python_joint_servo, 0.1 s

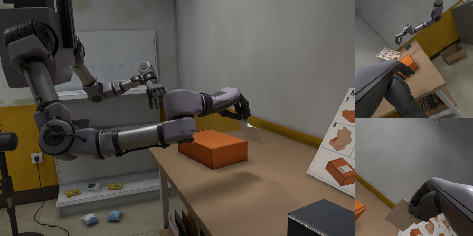R joints 18 33 79 -84 34 116, 647 -333 208, 66 29 -69, 63 28 72, 0, tips 15 42 124, 21 52 125, 5 52 125, -11 45 120, -28 49 110. L joints 8 45 104 -92 83 122, 410 256 154, 6 -16 -98, -30 94 -17, 96, tips 15 12 123, 26 -104 125, 5 -106 125, -16 -106 122, -40 -102 103. Torso joints 482. Base. Camera 383 -1163 387, 9 97 -21, 99 -10 -5
right.servo_j([0.317, 0.581, 1.372, -1.463, 0.589, 2.028])
right.gripper.move(0.000)
right.move_thumb(0.015, 0.042, 0.124)
right.move_index(0.021, 0.052, 0.125)
right.move_middle(0.005, 0.052, 0.125)
right.move_ring(-0.011, 0.045, 0.120)
right.move_little(-0.028, 0.049, 0.110)
left.servo_j([0.134, 0.782, 1.812, -1.613, 1.442, 2.126])
left.gripper.move(0.096)
left.move_thumb(0.015, 0.012, 0.123)
left.move_index(0.026, -0.104, 0.125)
left.move_middle(0.005, -0.106, 0.125)
left.move_ring(-0.016, -0.106, 0.122)
left.move_little(-0.040, -0.102, 0.103)
torso.move(0.482)
base.move(0.000, 0.000, 0.000)

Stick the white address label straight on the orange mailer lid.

right.servo_j([0.316, 0.582, 1.373, -1.462, 0.588, 2.027])
right.move_thumb(0.017, 0.057, 0.118)
right.move_index(0.020, 0.041, 0.120)
right.move_middle(0.005, 0.046, 0.122)
right.move_ring(-0.011, 0.046, 0.120)
left.servo_j([0.133, 0.783, 1.813, -1.613, 1.442, 2.127])
left.move_index(0.026, -0.105, 0.125)
left.move_little(-0.039, -0.102, 0.103)
base.move(-0.007, 0.053, 0.018)
